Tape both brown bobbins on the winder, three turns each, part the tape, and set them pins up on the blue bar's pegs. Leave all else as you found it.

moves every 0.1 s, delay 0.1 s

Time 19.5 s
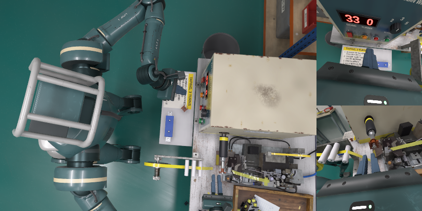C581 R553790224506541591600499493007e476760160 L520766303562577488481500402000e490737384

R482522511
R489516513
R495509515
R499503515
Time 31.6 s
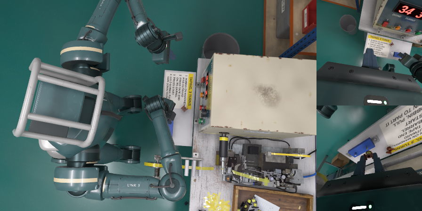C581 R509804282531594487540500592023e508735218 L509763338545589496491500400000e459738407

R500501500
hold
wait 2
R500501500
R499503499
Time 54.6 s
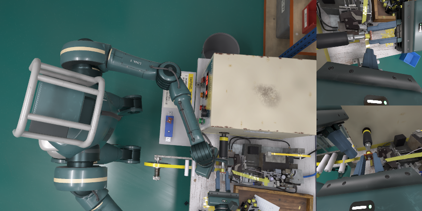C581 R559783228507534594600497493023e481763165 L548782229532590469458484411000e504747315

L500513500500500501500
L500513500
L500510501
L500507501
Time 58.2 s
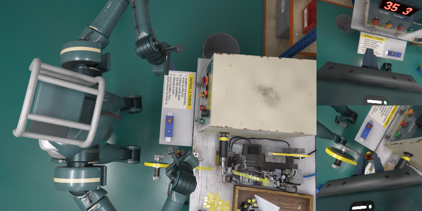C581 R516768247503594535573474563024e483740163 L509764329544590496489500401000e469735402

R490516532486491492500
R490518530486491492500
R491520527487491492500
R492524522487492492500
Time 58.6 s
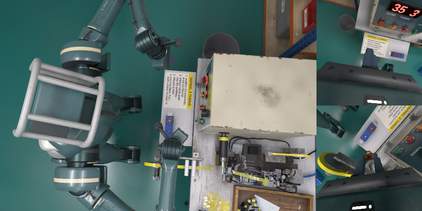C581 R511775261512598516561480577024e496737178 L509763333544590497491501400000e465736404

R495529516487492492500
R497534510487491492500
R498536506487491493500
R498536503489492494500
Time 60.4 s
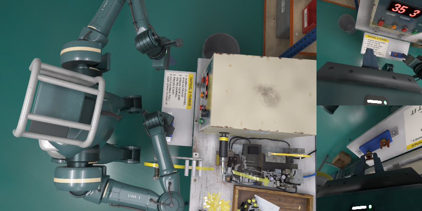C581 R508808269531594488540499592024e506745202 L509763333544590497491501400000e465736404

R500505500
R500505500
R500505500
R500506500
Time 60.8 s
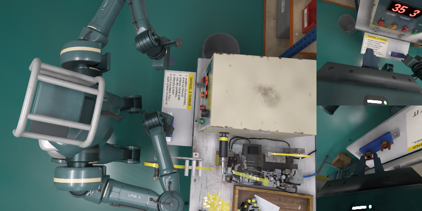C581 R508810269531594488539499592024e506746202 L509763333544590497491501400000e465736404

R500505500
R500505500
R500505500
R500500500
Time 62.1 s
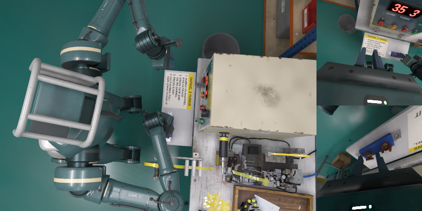C581 R508811269531594488539499592037e506747203 L509763333544590497491501400026e465736404

hold
R500498500
R500490500
R500479500
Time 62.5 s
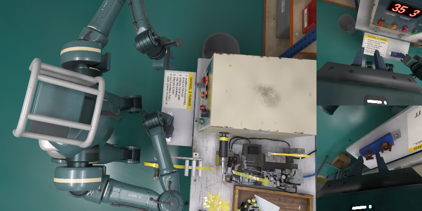C581 R508810269531594488539499592037e506747203 L509763333544590497491501400030e465736404

R497468502
R494461505
R491458508e501470508
R489460508e499463511
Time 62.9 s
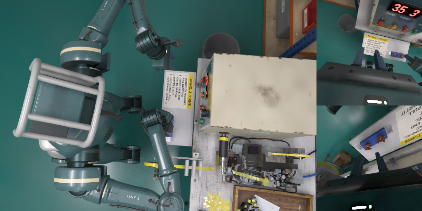C581 R506796270531594488539499592037e506740203 L509763333544590497491501400030e465736404

R489467507e498469509
R492475506e497475507
R496487503e498486504
Re499495501
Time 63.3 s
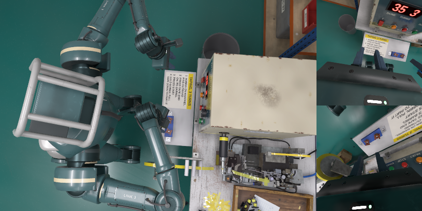C581 R502783273531594488539499592037e505727207 L509763333544590497491501400030e465736404

hold
hold
hold
hold
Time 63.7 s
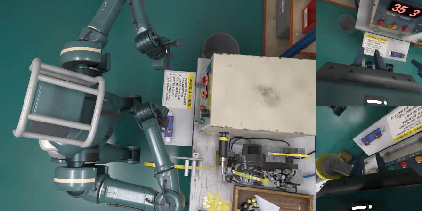C581 R502782273531594488539499592037e505725207 L509763333544590497491501400030e465736404

hold
hold
hold
hold
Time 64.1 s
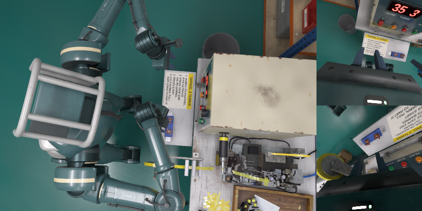C581 R502782273531594488540499592037e505725207 L509763333544590497491501400030e465736404

hold
hold
hold
hold
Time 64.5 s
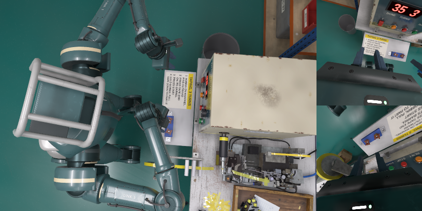C581 R502782273531594488540499592037e505725207 L509763333544590497491501400030e465736404

done
